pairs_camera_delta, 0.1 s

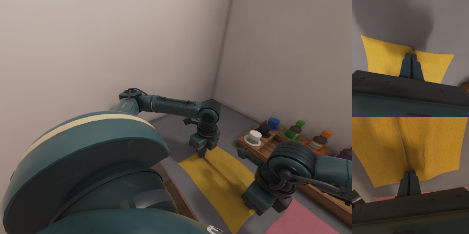R 221 255 347, 0 81 59, 83 -32 45, 2. L 107 155 488, 1 81 59, 83 -33 45, 3. Base. Camera 422, 0 -81 -58

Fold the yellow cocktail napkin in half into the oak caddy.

R: position x=+1 y=-10 z=-8 rotation rx=-0.1 ry=+0.1 rz=-0.1 grip=-1 | L: position x=-1 y=-11 z=-8 rotation rx=-0.1 ry=-0.2 rz=+0.3 grip=+1 | base forward=+0 left=+0 turn_left=+0.0
